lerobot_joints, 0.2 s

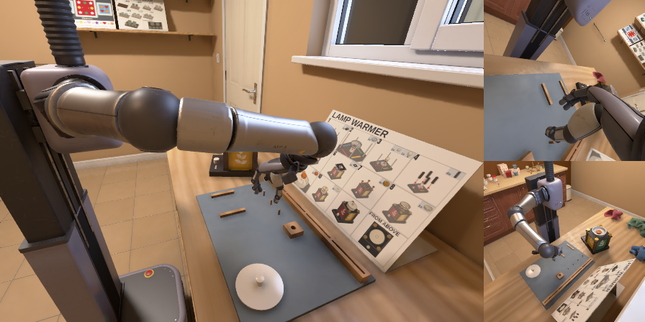R joints 107 60 57 69 -41 -91 -115, 462 -315 125, 0 1 -100, -42 91 1, 44, tips 13 11 105, 20 67 106, 5 67 106, -8 34 56. Torso joints 819. Base. Camera 232 -715 458, 33 82 -47, 93 -36 2
{"j1.pos": 106.8, "j2.pos": 60.3, "j3.pos": 57.1, "j4.pos": 68.6, "j5.pos": -40.6, "j6.pos": -91.2, "j7.pos": -114.7, "grip.pos": 55, "thumb_x.pos": 12.8, "thumb_y.pos": 10.8, "thumb_z.pos": 104.6, "index_x.pos": 20.0, "index_y.pos": 67.4, "index_z.pos": 105.6, "middle_x.pos": 5.4, "middle_y.pos": 67.4, "middle_z.pos": 105.7, "ring_x.pos": -8.3, "ring_y.pos": 33.9, "ring_z.pos": 55.6, "t1.pos": 819.2, "forward.pos": 0.0, "left.pos": 0.0, "turn_left.pos": 0.0}

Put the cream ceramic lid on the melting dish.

{"j1.pos": 105.2, "j2.pos": 67.2, "j3.pos": 55.8, "j4.pos": 64.3, "j5.pos": -44.3, "j6.pos": -95.4, "j7.pos": -124.1, "grip.pos": 54, "thumb_x.pos": 13.0, "thumb_y.pos": 10.8, "thumb_z.pos": 104.6, "index_x.pos": 20.0, "index_y.pos": 66.9, "index_z.pos": 105.6, "middle_x.pos": 5.5, "middle_y.pos": 67.2, "middle_z.pos": 105.6, "ring_x.pos": -8.3, "ring_y.pos": 34.1, "ring_z.pos": 55.1, "t1.pos": 819.1, "forward.pos": 0.0, "left.pos": 0.0, "turn_left.pos": 0.0}
